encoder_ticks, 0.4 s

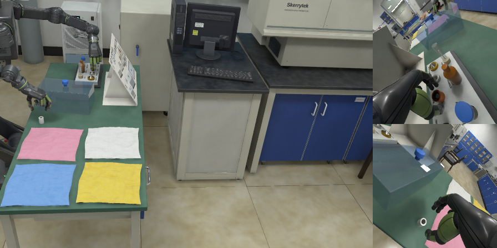R joints 98 146 -108 134 79 -48 -6, 177 -482 890, -1 0 -100, 99 -11 0, 50, tips 15 14 124, 24 79 125, 6 79 125, -10 40 66, -22 39 59. L joints 75 23 -84 74 104 -60 -52, 509 8 862, 1 0 -100, 7 100 0, 42, tips 15 -18 124, 24 -75 125, 6 -76 125, -10 -41 65, -22 -39 59. Torso joints 402. Base. Camera 217 -2219 1918, 33 77 -55, 94 -34 9
3160,3711,814,3571,2944,1504,1980,50,15,14,124,24,79,125,6,79,125,-10,40,66,-22,39,59,2896,2311,1095,2892,3232,1362,1461,42,15,-18,124,24,-75,125,6,-76,125,-10,-41,65,-22,-39,59,402,0,0,2048

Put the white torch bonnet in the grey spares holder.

3160,3711,814,3571,2944,1504,1980,50,15,14,124,24,80,125,6,80,125,-10,41,65,-22,39,59,2921,2318,1109,2910,3237,1337,1485,43,15,-18,124,24,-75,125,6,-76,125,-10,-40,66,-21,-40,59,402,0,0,2048
